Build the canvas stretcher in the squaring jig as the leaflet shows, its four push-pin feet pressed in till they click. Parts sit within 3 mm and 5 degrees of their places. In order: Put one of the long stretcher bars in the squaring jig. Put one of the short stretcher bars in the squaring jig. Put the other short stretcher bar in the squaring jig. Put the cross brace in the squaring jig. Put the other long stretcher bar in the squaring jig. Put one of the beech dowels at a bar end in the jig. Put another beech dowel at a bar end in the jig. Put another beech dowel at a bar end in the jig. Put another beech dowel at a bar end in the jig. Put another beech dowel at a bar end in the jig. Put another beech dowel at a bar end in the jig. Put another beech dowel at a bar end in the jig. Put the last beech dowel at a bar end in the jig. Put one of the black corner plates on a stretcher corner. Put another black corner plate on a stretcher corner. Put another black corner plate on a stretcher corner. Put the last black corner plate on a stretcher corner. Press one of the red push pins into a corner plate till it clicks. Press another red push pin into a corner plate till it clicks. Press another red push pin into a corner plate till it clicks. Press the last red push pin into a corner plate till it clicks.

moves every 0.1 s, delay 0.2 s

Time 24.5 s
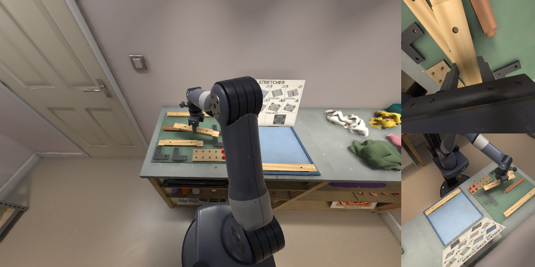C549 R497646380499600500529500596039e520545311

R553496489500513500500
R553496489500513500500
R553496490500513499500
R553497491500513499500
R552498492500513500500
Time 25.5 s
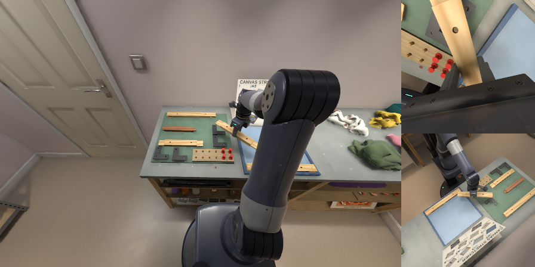C549 R554643370500600500571500571039e544536301

R554501496500514499500
R554501497500513499500
R552502498500513500500
R553503499500513500500
R554504499500513499500
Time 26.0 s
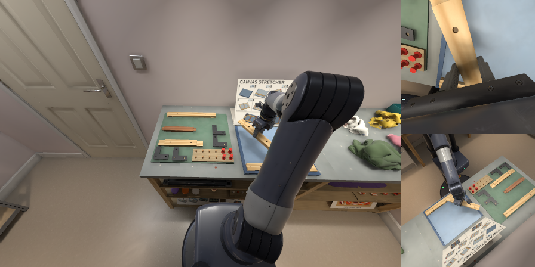C549 R582643368500600500586500551039e556539302

R552504500500513499500
R553505501500513500500
R552505502500513500500
R552506501500513499500
R552509501500513499500
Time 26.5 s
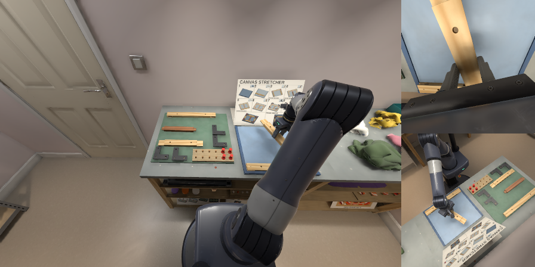C549 R614646368499600500597501526039e573549307

R551513501500513500500
R546519501500512500500
R540525501501510499500
R527526501501507499500
R513522500
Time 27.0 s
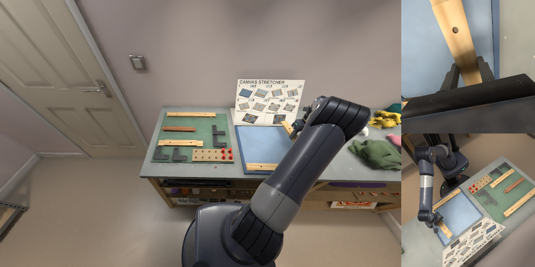C549 R638652368499600500600501504039e586561311

R504513499
hold
hold
R499498500
R499499500
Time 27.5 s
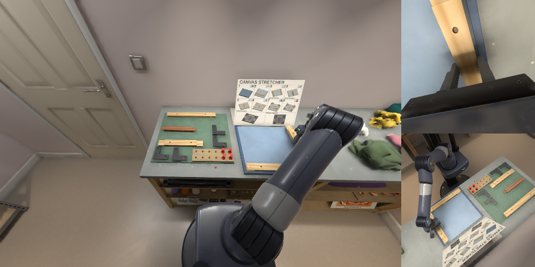C549 R646662368500600500600500498039e592569313

R501502499
R502505499500501500500
R502507499
R500507498
R499504498
